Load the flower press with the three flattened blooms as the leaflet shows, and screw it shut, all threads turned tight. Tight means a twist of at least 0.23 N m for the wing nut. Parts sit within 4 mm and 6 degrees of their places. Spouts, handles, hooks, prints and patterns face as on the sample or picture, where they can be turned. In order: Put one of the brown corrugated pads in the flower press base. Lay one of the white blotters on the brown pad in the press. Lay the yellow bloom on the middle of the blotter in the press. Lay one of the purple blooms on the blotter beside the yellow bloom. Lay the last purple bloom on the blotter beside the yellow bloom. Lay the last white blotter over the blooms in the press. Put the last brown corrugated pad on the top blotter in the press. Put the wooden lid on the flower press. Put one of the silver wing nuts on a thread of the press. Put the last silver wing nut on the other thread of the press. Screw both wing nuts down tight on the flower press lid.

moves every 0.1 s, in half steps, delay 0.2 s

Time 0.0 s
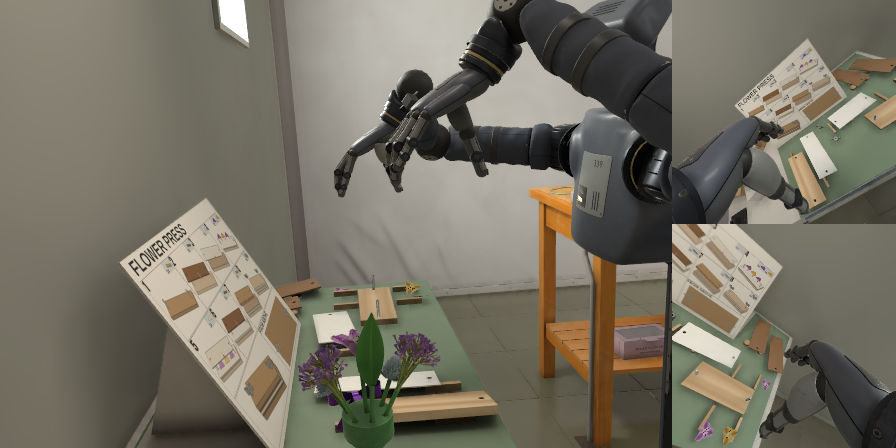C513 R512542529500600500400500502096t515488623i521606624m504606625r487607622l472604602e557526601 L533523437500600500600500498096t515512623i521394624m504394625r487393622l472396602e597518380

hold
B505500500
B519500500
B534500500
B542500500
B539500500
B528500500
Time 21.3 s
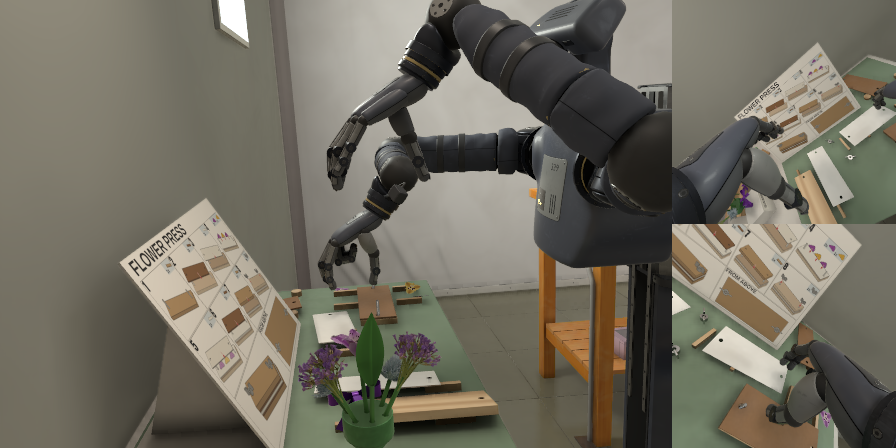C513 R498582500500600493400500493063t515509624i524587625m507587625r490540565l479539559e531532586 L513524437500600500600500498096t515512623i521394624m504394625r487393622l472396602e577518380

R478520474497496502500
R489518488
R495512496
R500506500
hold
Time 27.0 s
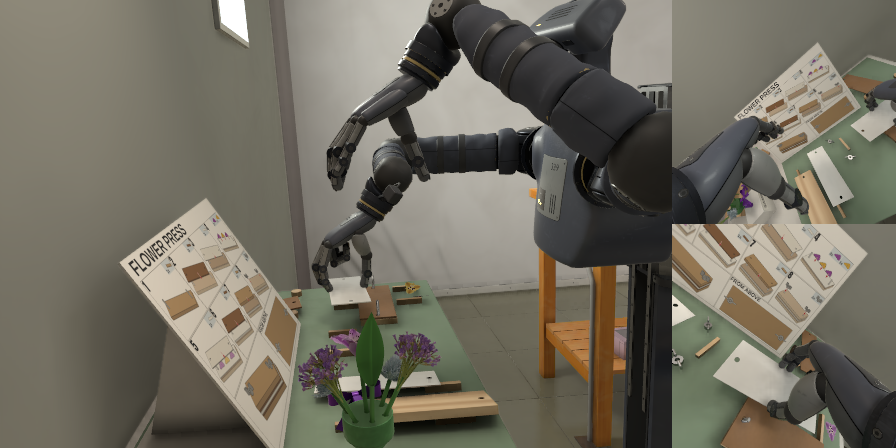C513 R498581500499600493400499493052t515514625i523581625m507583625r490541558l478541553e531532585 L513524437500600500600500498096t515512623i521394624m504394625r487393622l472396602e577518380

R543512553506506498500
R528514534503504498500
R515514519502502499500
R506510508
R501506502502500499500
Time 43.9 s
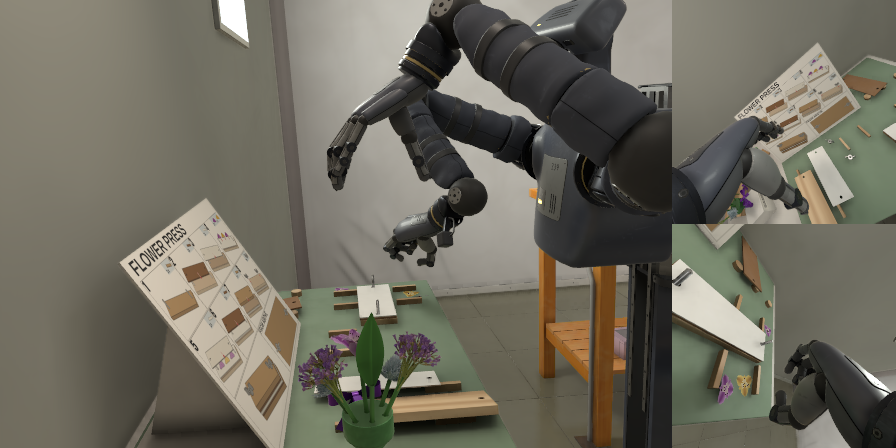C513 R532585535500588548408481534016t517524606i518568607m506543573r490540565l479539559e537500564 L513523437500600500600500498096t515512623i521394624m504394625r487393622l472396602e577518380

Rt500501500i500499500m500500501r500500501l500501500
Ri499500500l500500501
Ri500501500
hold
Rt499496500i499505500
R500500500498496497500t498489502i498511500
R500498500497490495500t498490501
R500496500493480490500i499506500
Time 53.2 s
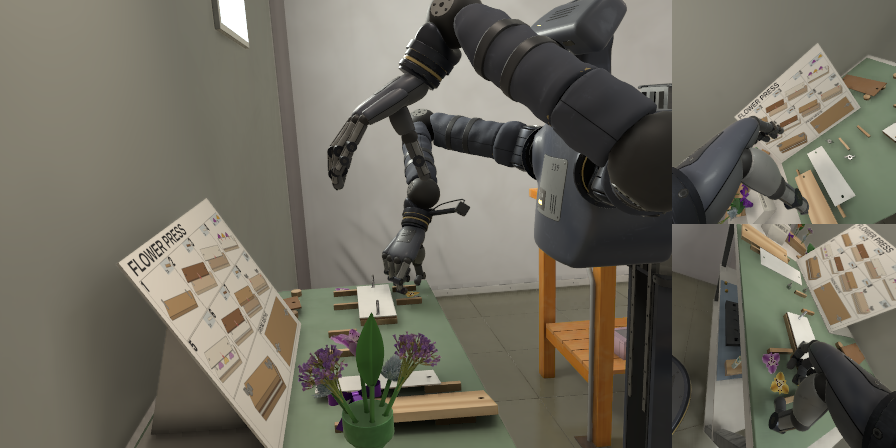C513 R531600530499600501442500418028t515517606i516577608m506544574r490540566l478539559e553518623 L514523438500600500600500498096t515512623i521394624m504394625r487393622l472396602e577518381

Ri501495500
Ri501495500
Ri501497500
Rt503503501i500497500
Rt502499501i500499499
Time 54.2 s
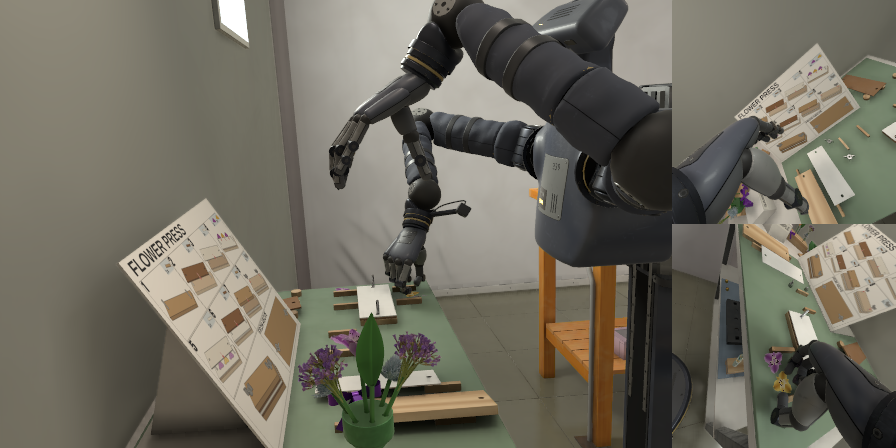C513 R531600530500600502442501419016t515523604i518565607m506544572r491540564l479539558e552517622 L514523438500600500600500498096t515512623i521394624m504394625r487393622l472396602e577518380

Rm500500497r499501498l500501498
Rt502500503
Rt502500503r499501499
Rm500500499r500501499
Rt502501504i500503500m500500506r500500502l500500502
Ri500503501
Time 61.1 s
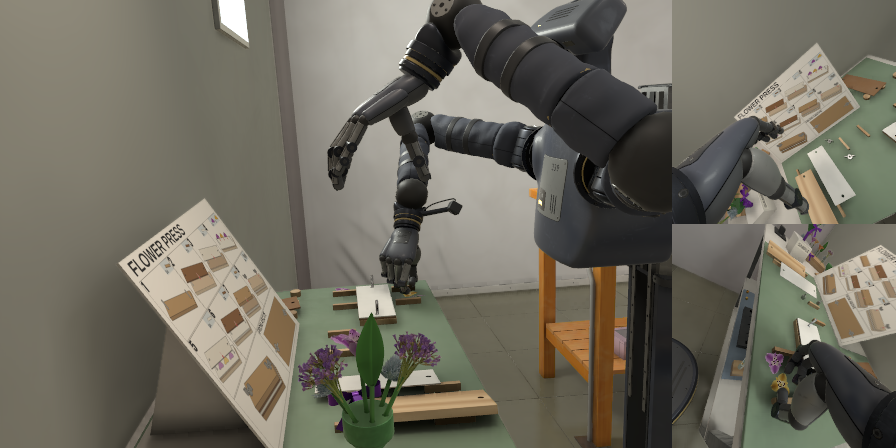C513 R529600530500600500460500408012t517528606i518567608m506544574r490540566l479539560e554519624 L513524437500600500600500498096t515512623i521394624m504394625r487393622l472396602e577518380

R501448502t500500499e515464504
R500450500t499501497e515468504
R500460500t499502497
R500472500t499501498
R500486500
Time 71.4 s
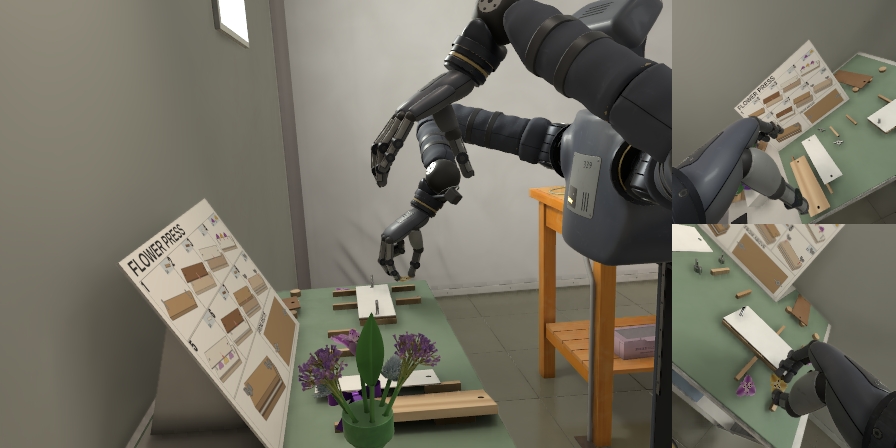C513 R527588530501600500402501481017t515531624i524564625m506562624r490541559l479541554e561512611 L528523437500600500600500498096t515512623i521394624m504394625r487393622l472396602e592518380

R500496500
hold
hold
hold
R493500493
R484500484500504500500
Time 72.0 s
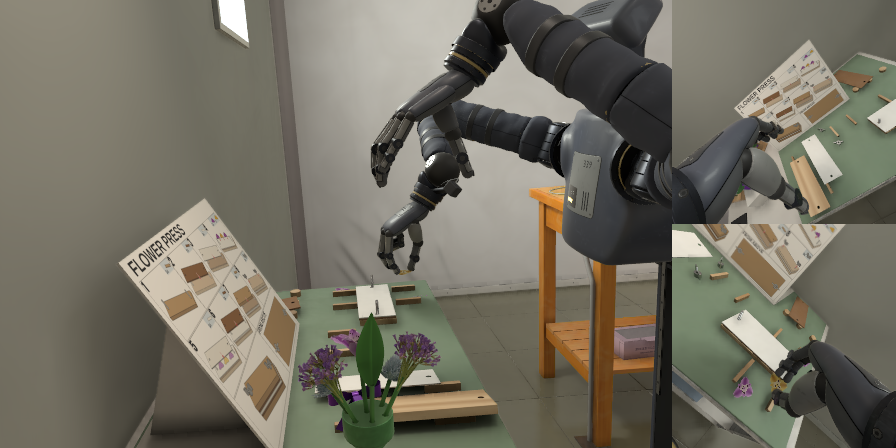C513 R527585530501600500402501481017t515531624i524564625m506562624r490541559l479541554e562509611 L528524437500600500600500498096t515512623i521394624m504394625r487393622l472396602e592518380

R472500473501508502500
R460502462501510502500
R451504451500510500500
R446506447500512500500e469504432
R456510455501510502500
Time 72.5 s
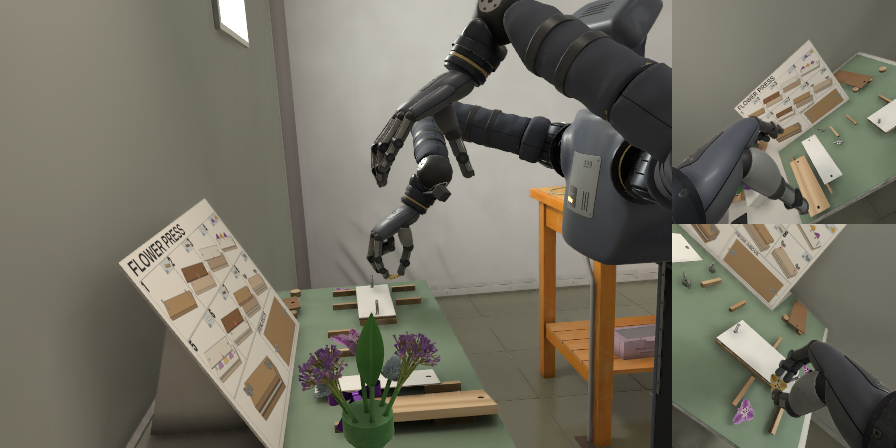C513 R520586523500600500401500487017t515531624i524564625m506562624r490541559l479541554e557509604 L528523437500600500600500498096t515512623i521394624m504394625r487393622l472396602e592518380

R468512466499508503500
R481514482
R491514494
R497510499
R500504500
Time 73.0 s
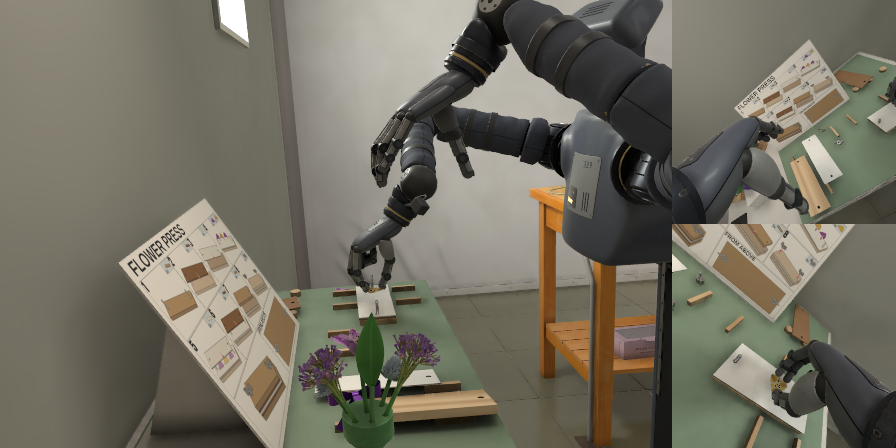C513 R510589514500600500400500494017t515531624i524564625m506562624r490541559l479541554e551512591 L528524437500600500600500498096t515512623i521394624m504394625r487393622l472396602e592518380

hold
hold
hold
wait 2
R500504500
R501506502
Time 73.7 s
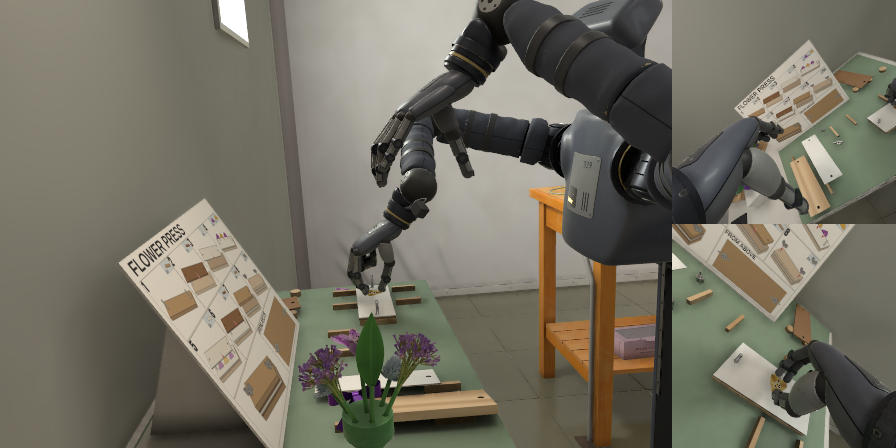C513 R510590514499600500400499494017t515531624i524564625m506562624r490541559l479541554e550513590 L528523437500600500600500498096t515512623i521394624m504394625r487393622l472396602e592518380

R501510502
R501512502
R500512500501502497500
R500508500m500501500
R500504500500500500500t500501500i499499500m500503501r499500501l501499501
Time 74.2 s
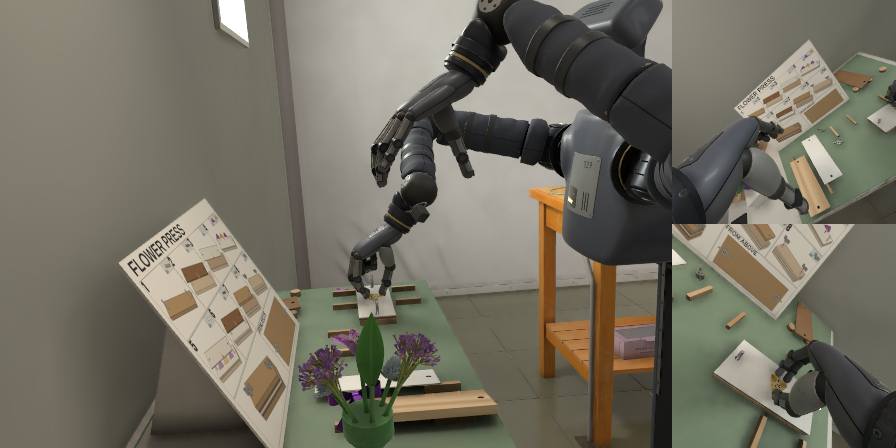C513 R510592514500600500400500494017t515531624i524564625m506562624r490541559l479541554e550514590 L528523437500600500600500498096t515512623i521394624m504394625r487393622l472396602e592518380

R500502500t500496500i500504500m500506501r500498503l500500503
Rt500493501i500506500m500508501r500497504l500498505
Rt500492501i500507500m500508501r500499506l500499504
Rt500495500i500504500m500506500r500501504l500499503
Rm501505501
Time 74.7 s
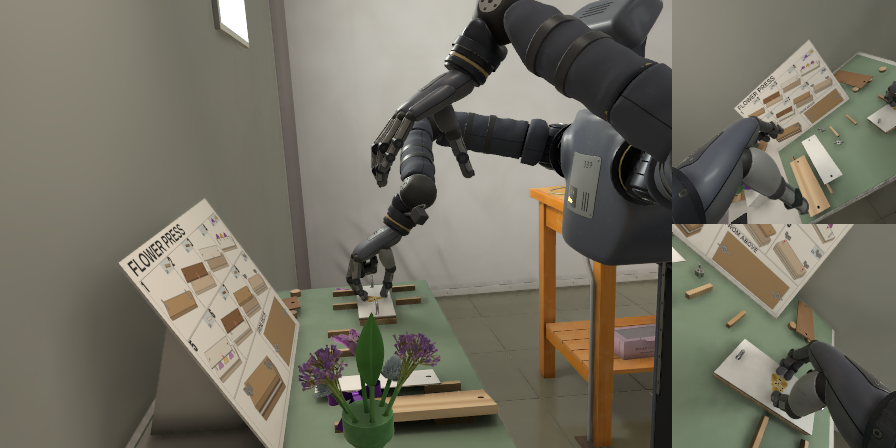C513 R510593514500600500400500494026t515526624i524568625m506567625r490539563l479540557e550515590 L528523437500600500600500498096t515512623i521394624m504394625r487393622l472396602e592518380

hold
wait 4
Rm500501500
hold
Rm499500500
Rm499500501
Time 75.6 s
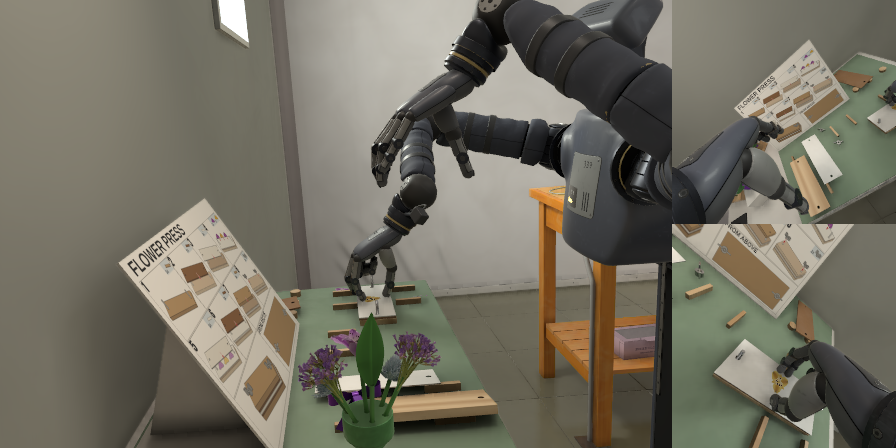C513 R510593514500600500400500494033t515523624i524571625m507572625r490540566l478539559e550515590 L528523437500600500600500498096t515512623i521394624m504394625r487393622l472396602e592518380

hold
Rm500500501
Rm500500501
hold
Rm500500501
hold
Rt500498500i500502500m500502500
R500500500
R500498500i500501500m501503500
R500488500
R500478500m500501500
R500468500m500499500e507476503
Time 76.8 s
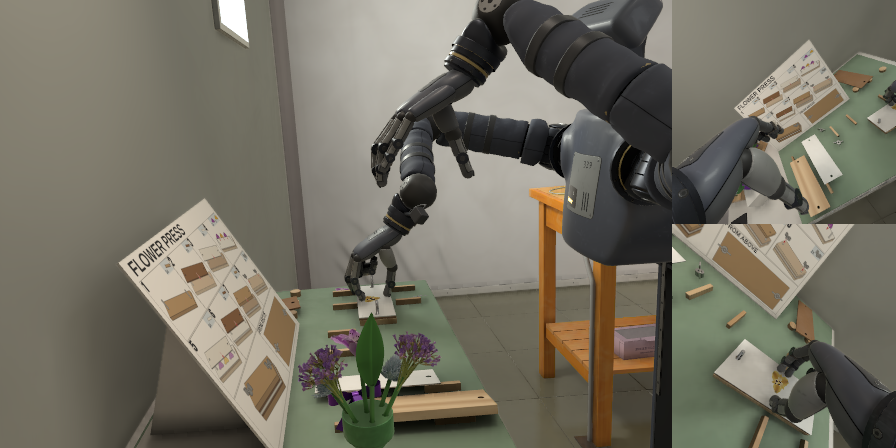C513 R510592514501600500400501494036t515521624i524572625m506573625r490540566l478539559e550515590 L528524437500600500600500498096t515512623i521394624m504394625r487393622l472396602e592518380

R501464502
R501468502
R498478501
R500490500
R500496500
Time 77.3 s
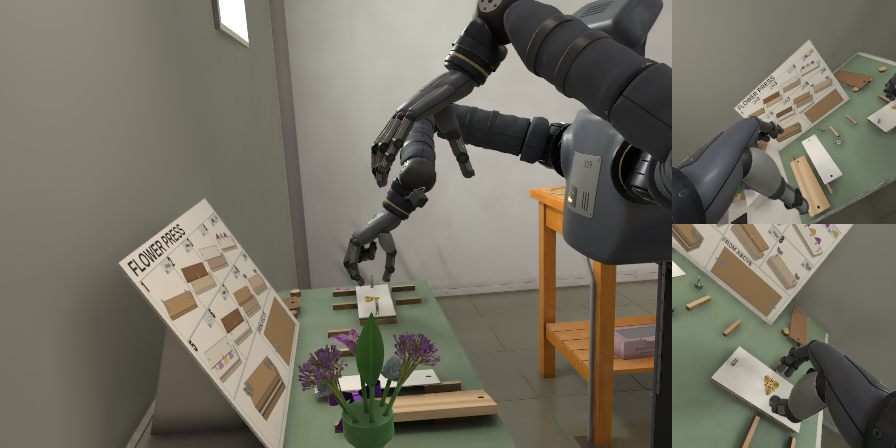C513 R510584514500600500400500494036t515521624i524572625m507572625r490540566l478539559e551510591 L528523437500600500600500498096t515512623i521394624m504394625r487393622l472396602e592518380

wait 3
Ri500501500
Rt500495501i499507501m499494497
Rt500484502i497519502m498479483
Rt500473501i494527500m499474466
Rt500472498i493525497m501479458
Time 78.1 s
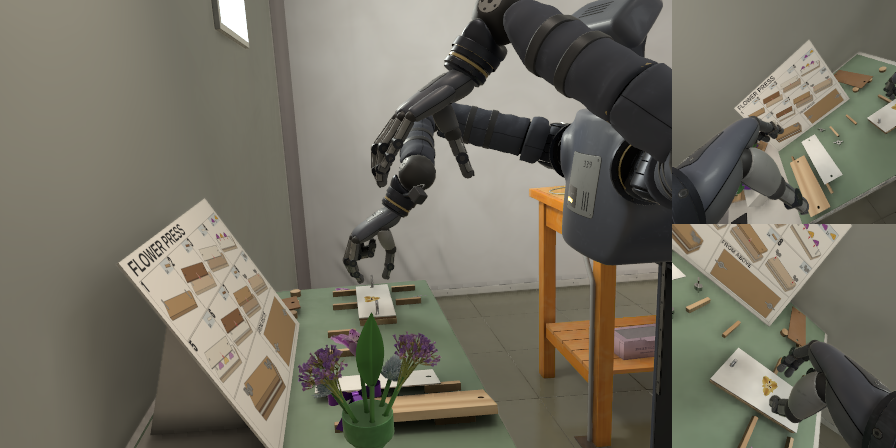C513 R510583514500600500400500494037t515520624i524574626m506571625r490540566l478539559e552509591 L528524437500600500600500498096t515512623i521394624m504394625r487393622l472396602e592518380

Ri494515496m501490469
hold
Rm500499494
Rm500501496
hold
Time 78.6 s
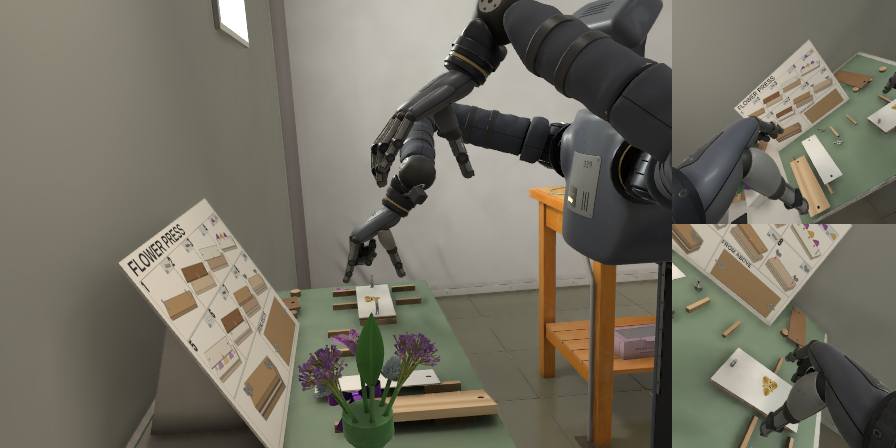C513 R510583514500600500400500494068t515489623i516601625m506543579r490540566l478539559e552509591 L528524437500600500600500498096t515512623i521394624m504394625r487393622l472396602e592518380

Rt500505501i500495500
R500500500t500511501i500489500m500500499
R498502501500498500500t500514501
R497504499500496500500t500512498
R498506501500496500500t500511492i500493489
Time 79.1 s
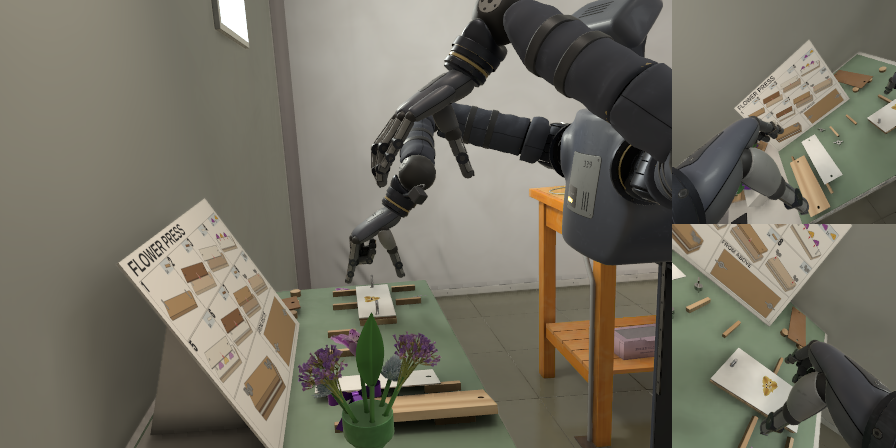C513 R510583514500600500400500494061t515493624i515595627m506544575r490540566l478539559e552509591 L528524437500600500600500498096t515512623i521394624m504394625r487393622l472396602e592518380

R497508502500496500500t501513484i501489482
R497508502500496500500t501510485i501490484
R496508501498494501500t501505496i500500499
R497510499499494503500t500500498i500499498
R498512501501496502500t499501498
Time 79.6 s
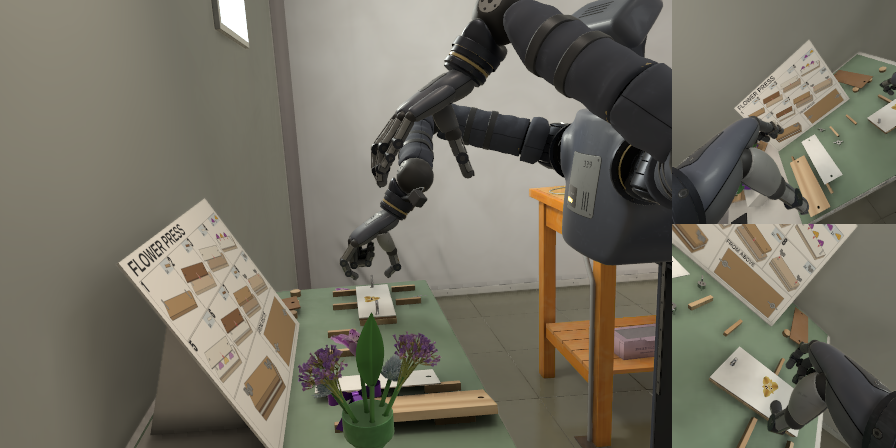C513 R509585515500600500400500490032t516514611i516578610m506544574r490540566l478539559e552510592 L528524437500600500600500498096t515512623i521394624m504394625r487393622l472396602e592518380

R498512501500496500500t500501496i500499496
R496510501500496500500t500501497i500500498
R498510501
R500508500
R500506500
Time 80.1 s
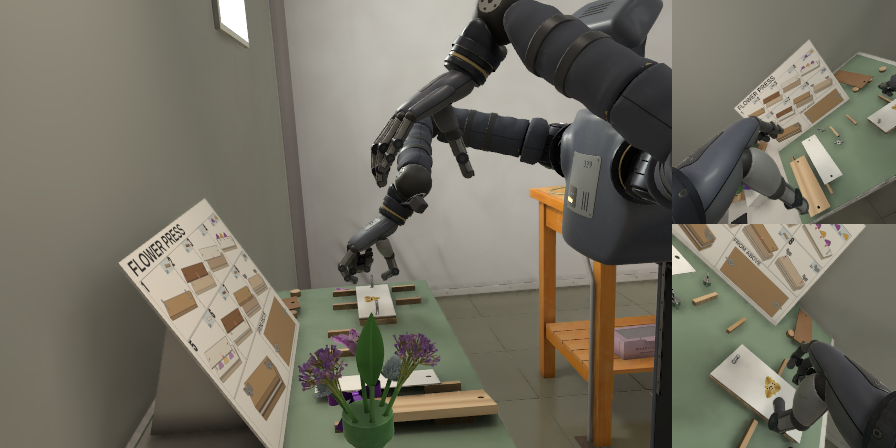C513 R508588515499600500401500486030t516516607i516578608m506544574r490540566l478539559e551512593 L528524437500600500600500498096t515512623i521394624m504394625r487393622l472396602e592518380

hold
hold
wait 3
R503506501
R503512501
R501520502e498506497
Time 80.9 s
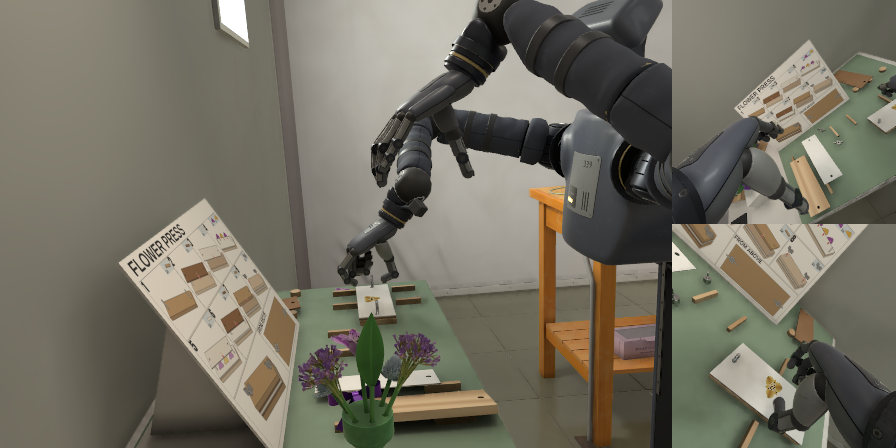C513 R508589515499600500401499486030t516516607i516578608m506544574r490540566l478539559e551513592 L528524437500600500600500498096t515512623i521394624m504394625r487393622l472396602e592518380

R500526500499498498500e497508495
R500524500
R500522500
R500520500
R500516500
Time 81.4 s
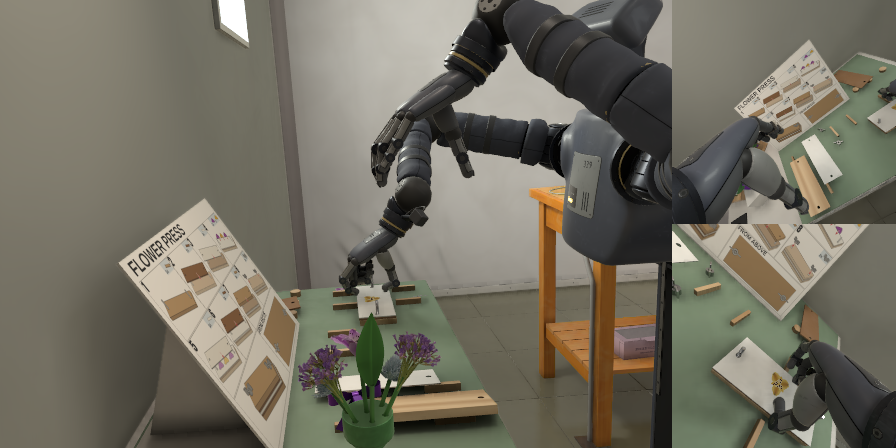C513 R508595515500600500401500485030t516516607i516578608m506544574r490540566l478539559e550516592 L528523437500600500600500498096t515512623i521394624m504394625r487393622l472396602e592518380

R500510500
hold
hold
Rt500504499i500496500
Rt501509500i501492501
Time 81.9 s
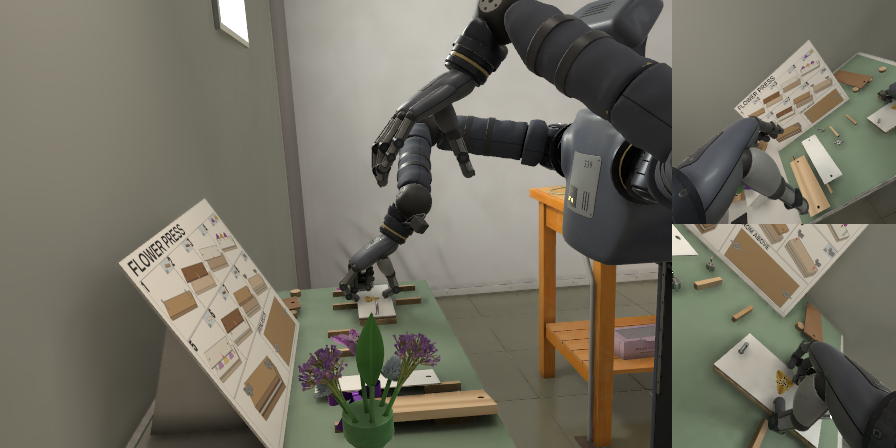C513 R508598515500600500401500485029t516516607i516578607m506544574r490540566l478539559e550518592 L528523437500600500600500498096t515512623i521394624m504394625r487393622l472396602e592518380

Rt500503500i500497500m500500499r500500499
Rt500502500i500498500m500500497r500500497l501500498
R503504501t500501500i500499500
Ri500499500m500500497r500500497l501500497
Rt500501500m500500497r500500497
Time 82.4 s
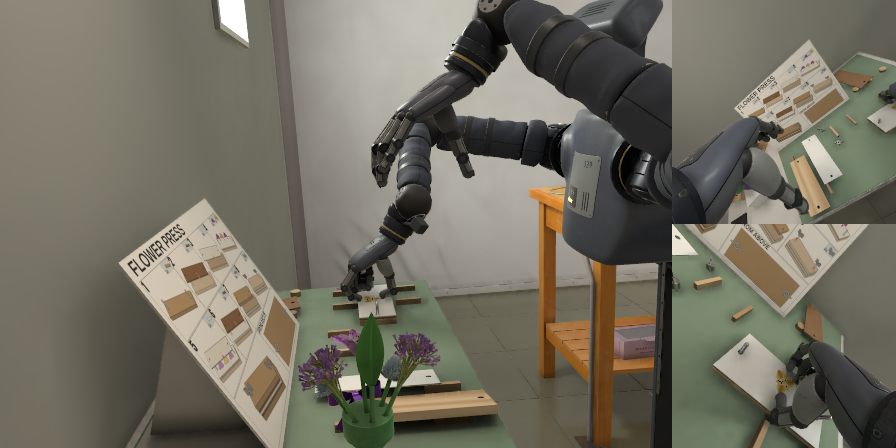C513 R508598515500600500401500485021t516522606i517572607m506544573r490540564l479539558e550518592 L528524437500600500600500498096t515512623i521394624m504394625r487393622l472396602e592518380

Rt500502499i500498500m500500497l500500498
Rm500500497r500501498l500501498
hold
Ri500498500
R501498502t501502500
R501492502
R500486500i500498500
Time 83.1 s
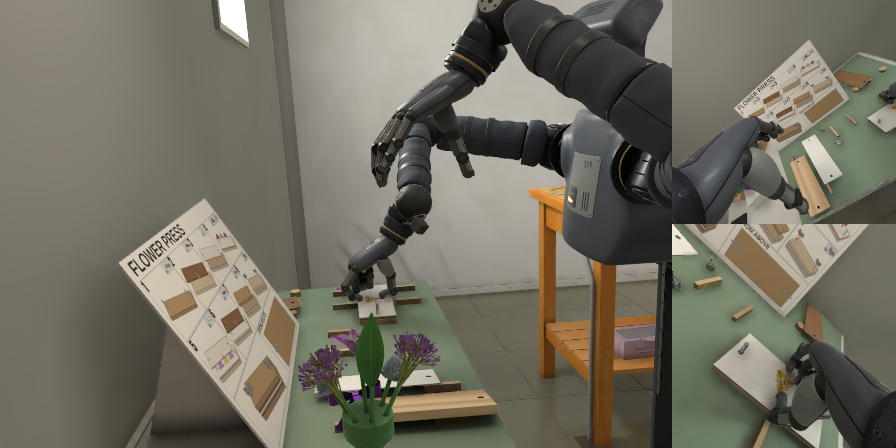C513 R508598515500600500401500485019t516523606i517571607m506544568r491541560l479540555e550518592 L528523437500600500600500498096t515512623i521394624m504394625r487393622l472396602e592518380

R500484500t500503500
R500490500
R500496500i501497499
hold
hold
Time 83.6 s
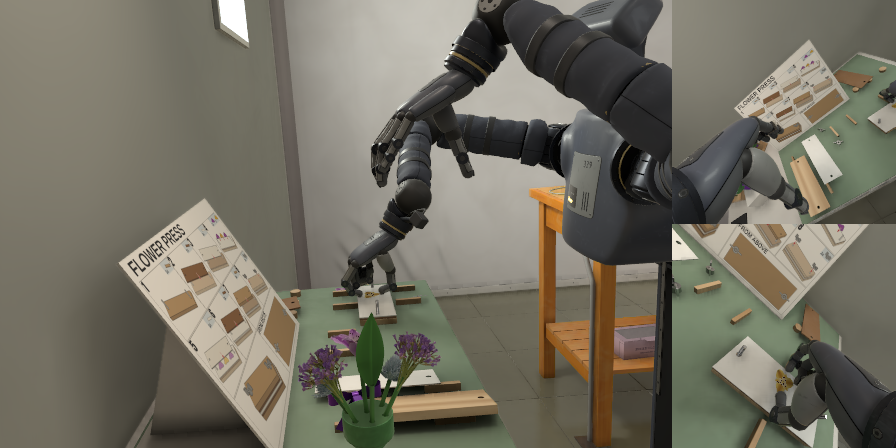C513 R509595515500600500401500485019t517524607i517571607m506544568r491541560l479540554e550517592 L528523437500600500600500498096t515512623i521394624m504394625r487393622l472396602e592518380

Ri500497499
hold
hold
R503502501500498500500
R506504501500496500500
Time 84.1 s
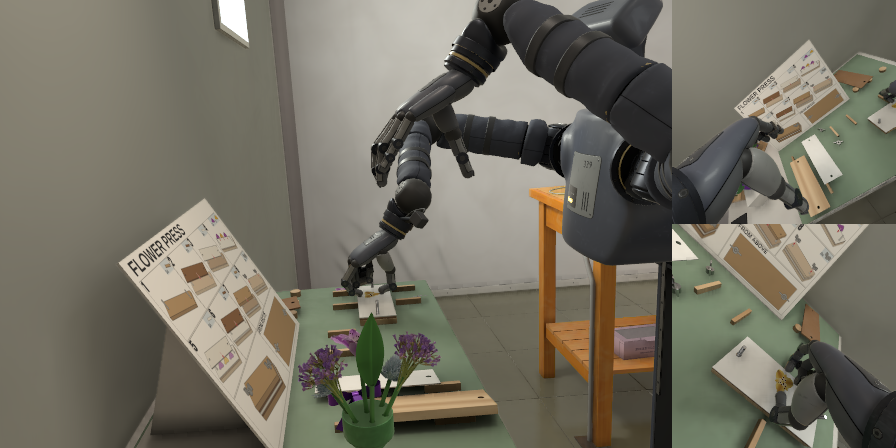C513 R508595515500600500401500485018t517524607i517571607m506544568r491541560l479540554e550516592 L528523437500600500600500498096t515512623i521394624m504394625r487393622l472396602e592518380

R507506500501494502500
R507508500501492502500
R506508501
R503508501t500502499i500498500
Rt500501500i500499500
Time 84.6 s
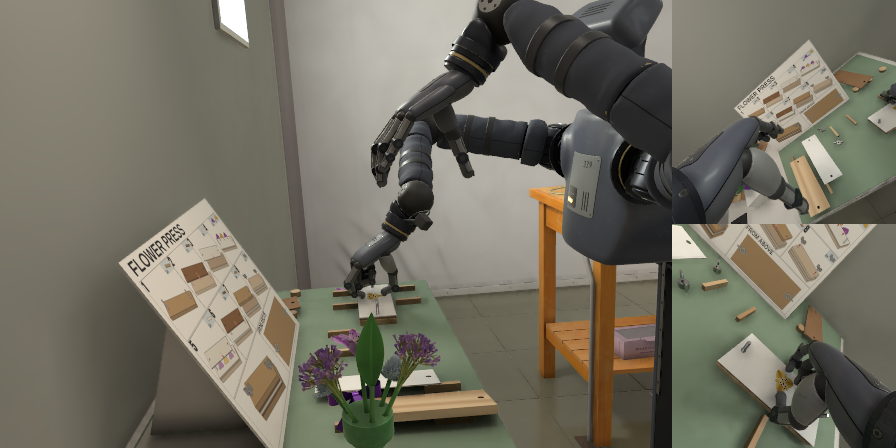C513 R510597515500600500402500481018t517524607i517571607m506544568r491541560l479540554e550517593 L528523437500600500600500498096t515512623i521394624m504394625r487393622l472396602e592518380

R500502500t500499500i500501500
Rt500497500i500502500
Rt500496501i500504500
Rt499495500i499504500m500500502r500500502l500500502
Rm500500504r500499503l500499503
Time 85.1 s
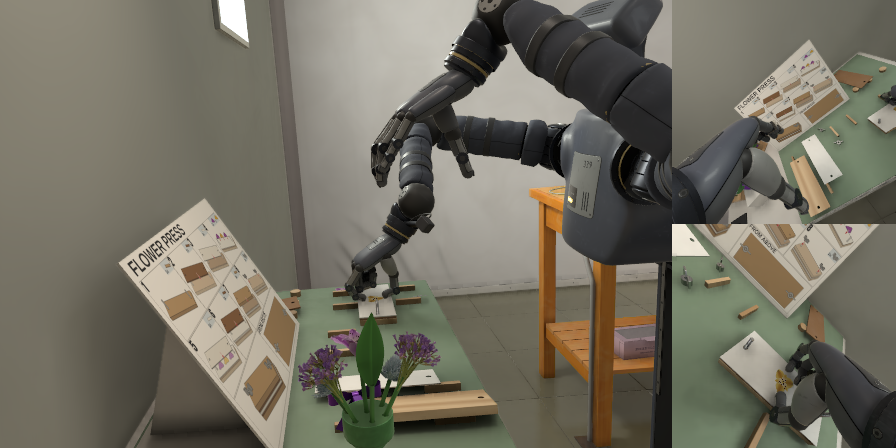C513 R510598515500600500402500480020t517523607i517571607m506544568r491541560l479540554e550518593 L528524437500600500600500498096t515512623i521394624m504394625r487393622l472396602e592518380

Rm500500504
Ri500501500m500500504r500500502l500499502
Rr500500502
Rl500500501
hold
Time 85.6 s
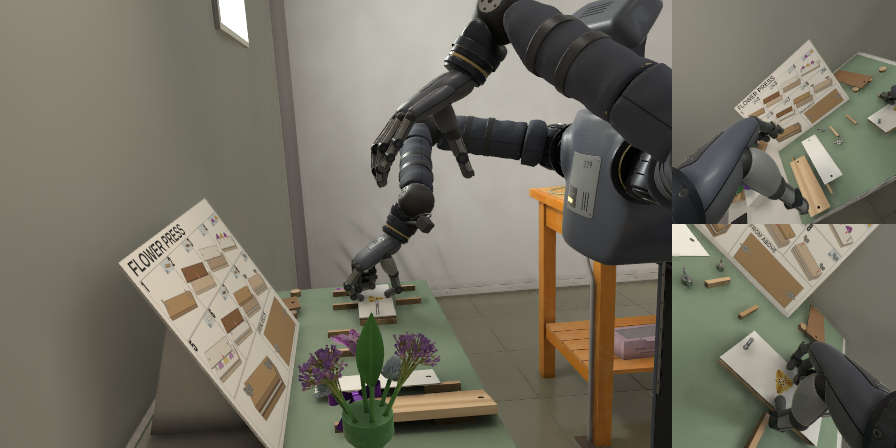C513 R510598515500600500402500480026t516518607i516575607m506544572r491540564l479539558e550518593 L528524437500600500600500498096t515512623i521394624m504394625r487393622l472396602e592518380

hold
R500498500t500498500i500502500l500500501
R500492500m500500501r499500501
R500482500
R501472502e506478501
R497464507500498500500
R491460516500496500500
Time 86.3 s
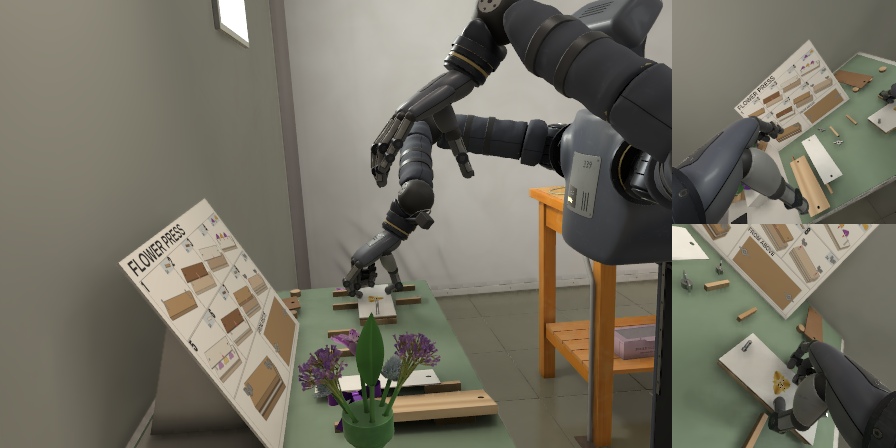C513 R510595515500600500402500480029t516516607i516578607m506544574r490540566l478539559e550517593 L528524437500600500600500498096t515512623i521394624m504394625r487393622l472396602e592518380

R481464532500492500500
R469474550500488500500
R458486567499484498500e528496556
R454496579499482498500e530504559
R453502580500482500500e528508553
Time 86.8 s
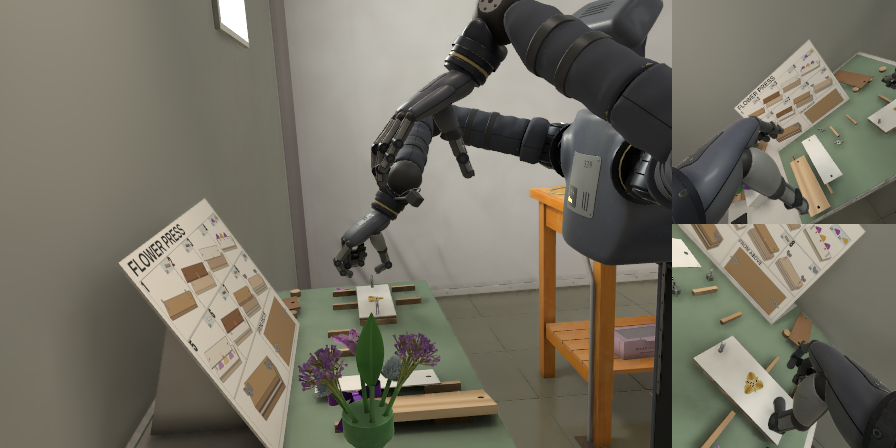C513 R505586523500600500404500473029t516516607i516578607m506544574r490540566l478539559e555512601 L528524437500600500600500498096t515512623i521394624m504394625r487393622l472396602e592518380

R455508573500482500500
R464516558500486500500
R475524541501490502500
R486528522501494502500
R494526509
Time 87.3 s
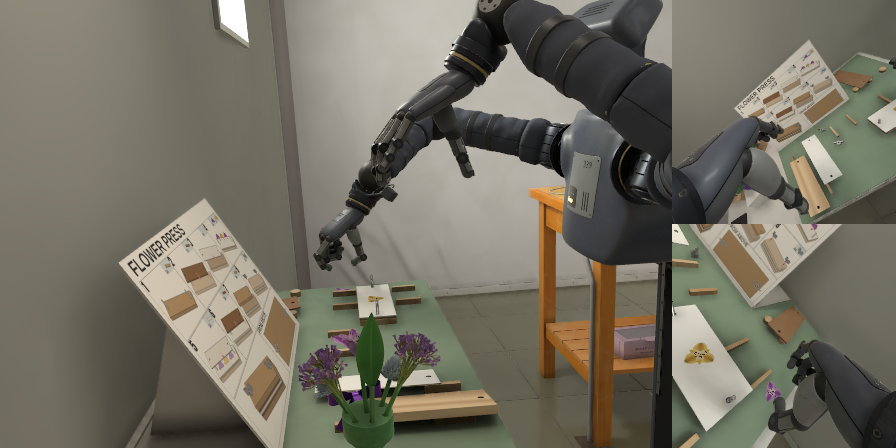C513 R493589542500600500409500459029t516516607i516578607m506544574r490540566l478539559e561514613 L528523437500600500600500498096t515512623i521394624m504394625r487393622l472396602e592518380

R501518502
R500510500
R500504500
hold
hold
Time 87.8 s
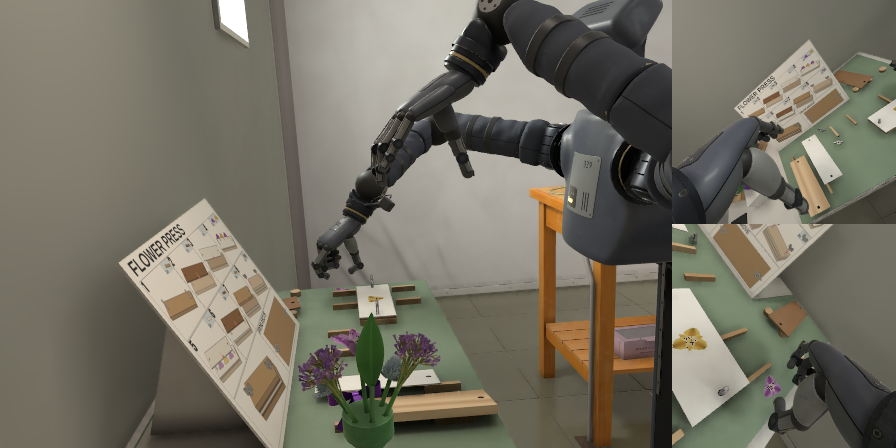C513 R492594544500600500410500457029t516516607i516578607m506544574r490540566l478539559e561518615 L528523437500600500600500498096t515512623i521394624m504394625r487393622l472396602e592518380

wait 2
R502506499
R502514499
R503522501
R503526501499498498500
R503524501e495508496
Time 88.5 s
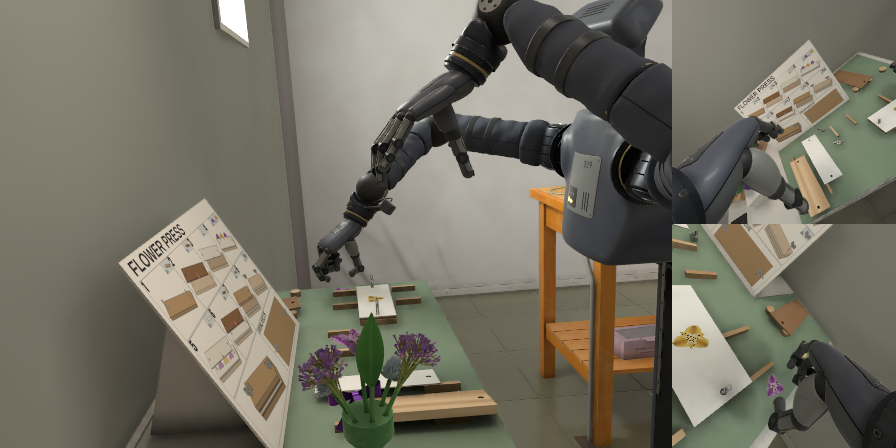C513 R492596544500600500410500457029t516516607i516578607m506544574r490540566l478539559e561519614 L528523437500600500600500498096t515512623i521394624m504394625r487393622l472396602e592518380

R502522499500500500500e496502493
R502518499e497504495
R500514500e497512499
R500508500e498508501
hold
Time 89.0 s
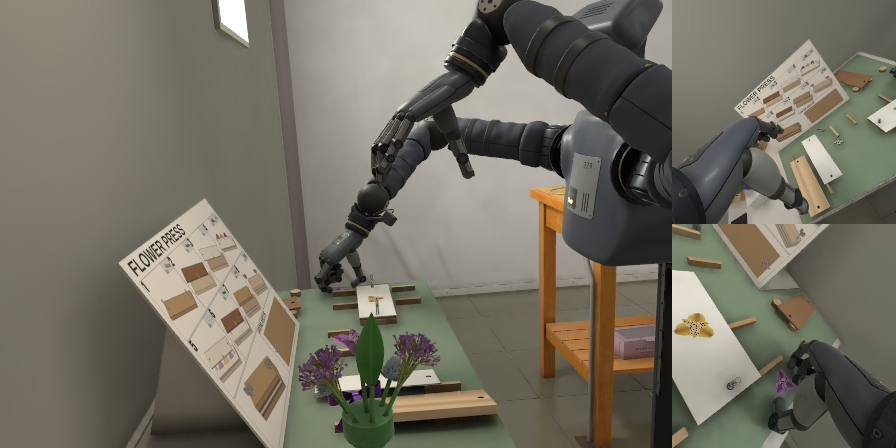C513 R493602544500600500410500456029t516516607i516578607m506544574r490540566l478539559e560521613 L528524437500600500600500498096t515512623i521394624m504394625r487393622l472396602e592518380

hold
Rt501504500i500496501
Rt501509500i500492501
Rt500503500i500497500m500500499r500500499l501500499
Rt500502499i500497499m500500497r500500497l501500498
Rt500500499i500498499l501500497
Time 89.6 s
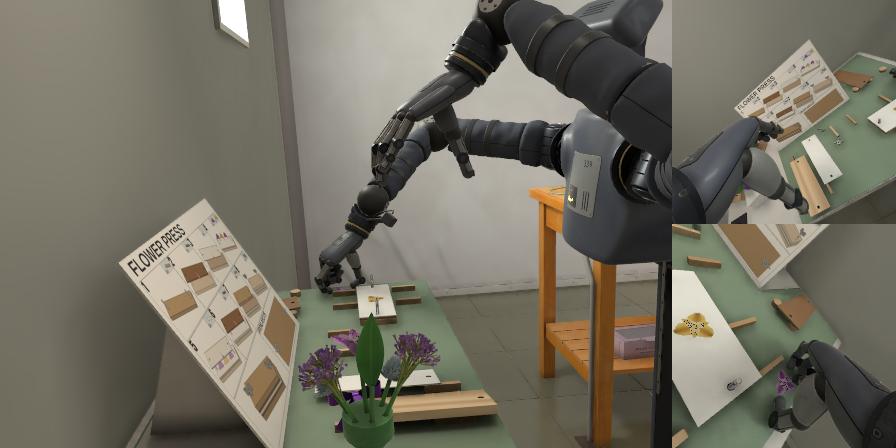C513 R493602544500600500410500456025t516520607i516576608m506544574r490540566l478539559e560522614 L528524437500600500600500498096t515512623i521394624m504394625r487393622l472396602e592518380

Rm500500497r500500497
Rm500500497r500501497l500500498
Rt500502500i500498500m500500497l500501498
Ri500498500m500500497r500501498
hold
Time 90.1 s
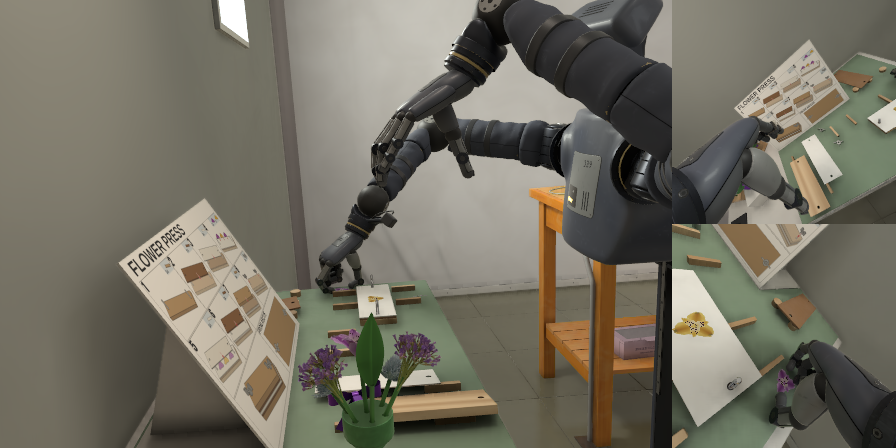C513 R493603544500600500410500456021t516522606i517573607m506544570r490540562l479539556e560522614 L528524437500600500600500498096t515512623i521394624m504394625r487393622l472396602e592518380

Ri500498500
hold
hold
Rt500501500i500497500
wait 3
Rt500502500
hold
hold
R501498502t501502499
R500486500
R498472501
R500458500
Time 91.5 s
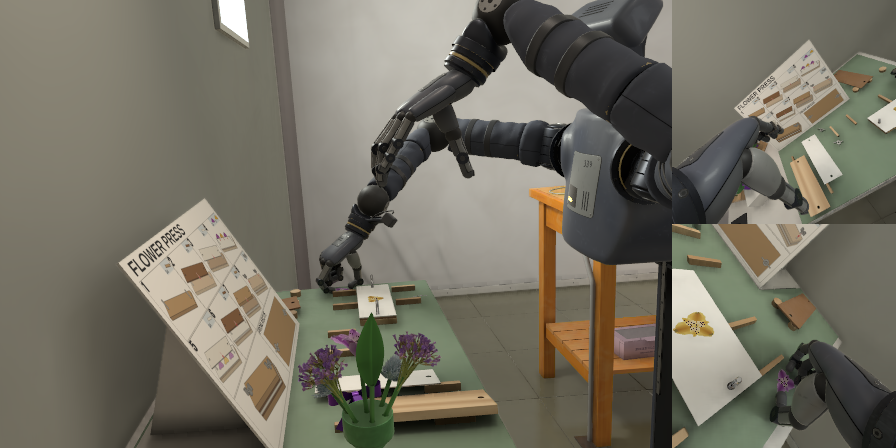C513 R493602544500600500410500456019t516524606i517571607m506544567r490541560l479540555e560522614 L528524437500600500600500498096t515512623i521394624m504394625r487393622l472396602e592518380

R500452500
R500450500
R499450498e507472500
R500460500e506474498
R502472499
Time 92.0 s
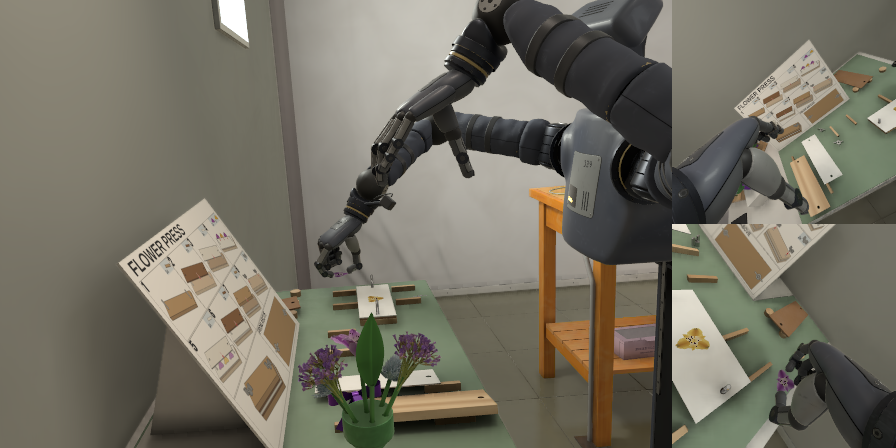C513 R493592544500600500410500456019t517524606i517571607m506544567r490541560l479540555e562517615 L528523437500600500600500498096t515512623i521394624m504394625r487393622l472396602e592518380

R502486499
hold
hold
hold
hold
R503500491
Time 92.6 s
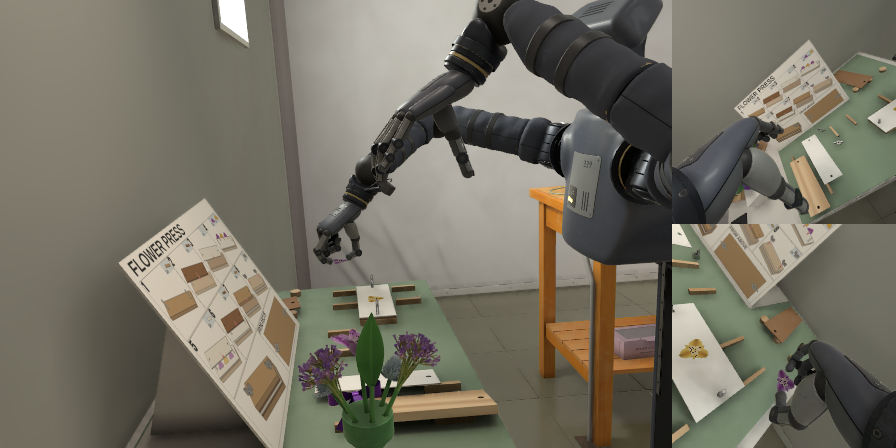C513 R493585544500600500410500456019t517524606i517571607m506544567r490541560l479540555e563513615 L528523437500600500600500498096t515512623i521394624m504394625r487393622l472396602e592518380

R508500480500502500500
R518502462
R524504443500504500500
R534506424500506500500
R539506414500506500500e470492445
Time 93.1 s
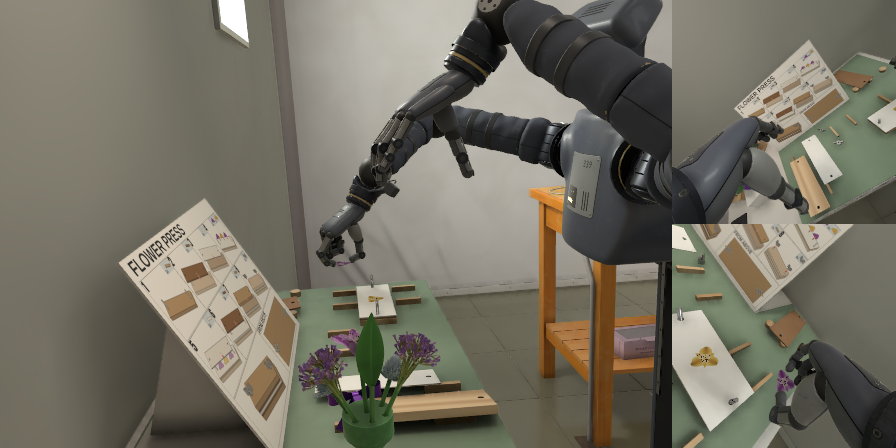C513 R496586538500600500410500457019t517524606i517571607m506544567r490541560l479540555e561513613 L528523437500600500600500498096t515512623i521394624m504394625r487393622l472396602e592518380

R540508408500506500500e468490435
R538508409501506502500e469494429
R536512418500506500500e473502434
R533516427500506500500e476508439
R524520446e481512450
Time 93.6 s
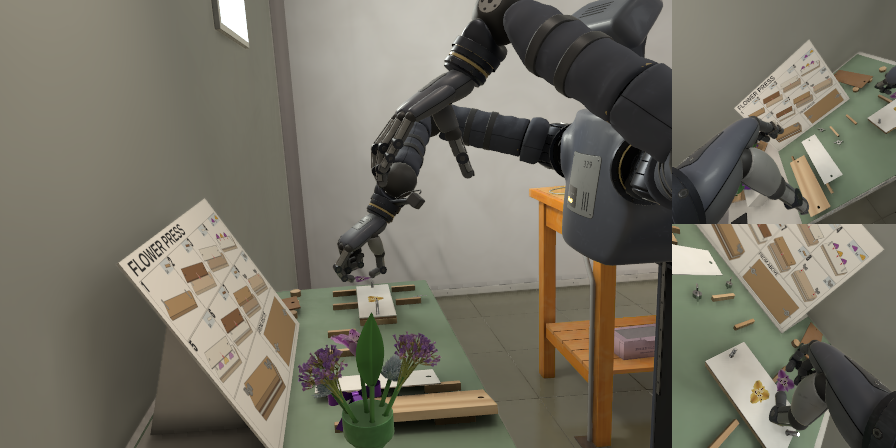C513 R506588514500600500407500463019t517524606i517571607m506544567r490541560l479540555e553511597 L528524437500600500600500498096t515512623i521394624m504394625r487393622l472396602e592518380

R516524463500502500500e487512463
R509524482t499502500i501497499
R504520495
R500512500
R500506500
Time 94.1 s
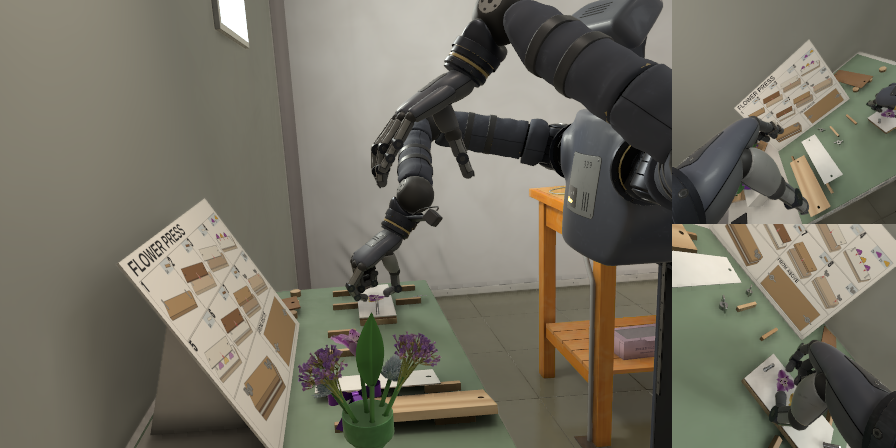C513 R511594503500600501406500465019t517524606i517571607m506544567r490541560l479540555e549514585 L528524437500600500600500498096t515512623i521394624m504394625r487393622l472396602e592518380

hold
hold
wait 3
R498502501500502500500
R500506500500504500500
R500510500500506500500
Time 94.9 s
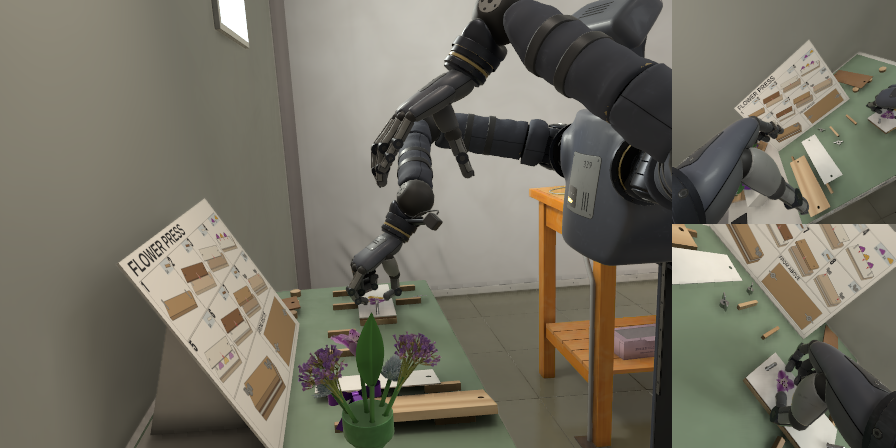C513 R510595503500600500406500465019t516524607i517571607m506544567r490541560l479540555e548516585 L528523437500600500600500498096t515512623i521394624m504394625r487393622l472396602e592518380

R500510500498506501500
R500510500498504501500
R501508502500502500500
R501506502t500501500i500499500
Rt500499500i500501500
